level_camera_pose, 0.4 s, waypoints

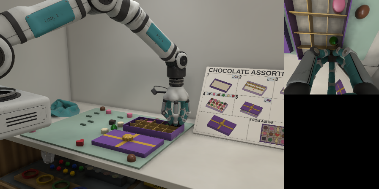R 135 347 1064, 0 100 -1, 98 0 19, 26, tips 0 -20 146, 18 -6 146, 13 17 147, -12 18 147, -17 -6 147. Base. Camera 401, 0 21 98, 100 1 0
R534587516500600499598500519026t500500500i500500500m500500500r500500500l500500500 B500500500

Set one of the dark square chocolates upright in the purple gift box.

R534586516500600499598500519029t500498500i501500500m500501500r500501500l498500500
